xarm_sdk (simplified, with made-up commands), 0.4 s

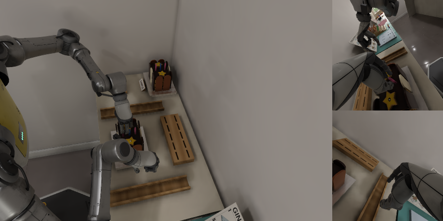R 509 -199 189, 0 0 -100, 98 -21 0, 38, tips 12 13 134, 16 88 135, 7 47 80, -11 43 71. L 487 42 182, -2 0 -100, 1 100 0, 18, tips 16 -33 134, 25 -68 136, 7 -68 135, -11 -44 71. Base. Camera 314 -623 1105, 34 56 -75, 90 -44 8
right.set_servo_cartesian([508.7, -198.6, 188.7, 179.9, -0.1, 78.1])
right.set_gripper_position(312)
right.move_thumb(12.5, 13.4, 134.2)
right.move_index(16.2, 88.3, 135.1)
right.move_middle(7.0, 47.0, 80.3)
right.move_ring(-11.0, 43.5, 71.0)
left.set_servo_cartesian([487.1, 42.4, 182.1, 179.8, -1.4, 179.4])
left.set_gripper_position(150)
left.move_thumb(15.7, -33.3, 134.4)
left.move_index(25.5, -67.7, 135.6)
left.move_middle(6.7, -68.0, 135.3)
left.move_ring(-10.6, -43.6, 71.2)
base.move(0.0, 0.0, 0.0)

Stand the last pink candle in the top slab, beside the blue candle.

right.set_servo_cartesian([508.7, -199.0, 188.7, 179.8, -0.1, 78.1])
right.move_thumb(12.7, 13.3, 134.2)
right.move_index(16.3, 88.8, 135.1)
right.move_middle(6.2, 47.0, 79.8)
right.move_ring(-11.0, 43.7, 71.1)
left.set_servo_cartesian([495.7, 74.0, 218.3, 179.8, -1.4, 189.4])
left.set_gripper_position(317)
left.move_thumb(13.5, -22.0, 134.5)
left.move_index(25.5, -80.2, 135.6)
left.move_middle(6.8, -79.5, 135.3)
left.move_ring(-10.6, -43.6, 70.7)
base.move(-0.1, -0.1, 0.0)
